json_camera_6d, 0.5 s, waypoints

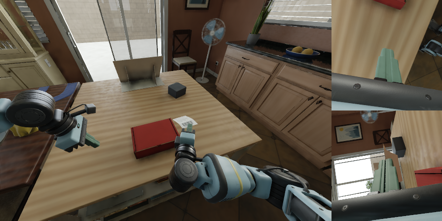R 105 73 483, 27 -53 80, 7 84 54, 0. L -267 126 419, 23 63 74, 39 63 -67, 0. Base. Head 0 42. Camera 559, 0 -74 -67
{"right": {"position": [0.105, 0.073, 0.483], "rotation": [0.960, 0.094, -0.265, 0.065, 0.842, 0.536], "gripper": 0.000}, "left": {"position": [-0.267, 0.126, 0.419], "rotation": [0.890, -0.445, 0.102, 0.393, 0.632, -0.668], "gripper": 0.000}, "base": [0.000, 0.000, 0.000], "head": [0.001, 0.733]}

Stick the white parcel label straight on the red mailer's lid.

{"right": {"position": [0.106, 0.073, 0.483], "rotation": [0.960, 0.095, -0.264, 0.064, 0.842, 0.536], "gripper": 0.000}, "left": {"position": [-0.267, 0.126, 0.419], "rotation": [0.890, -0.445, 0.102, 0.393, 0.632, -0.668], "gripper": 0.000}, "base": [0.001, 0.033, -0.032], "head": [-0.001, 0.734]}
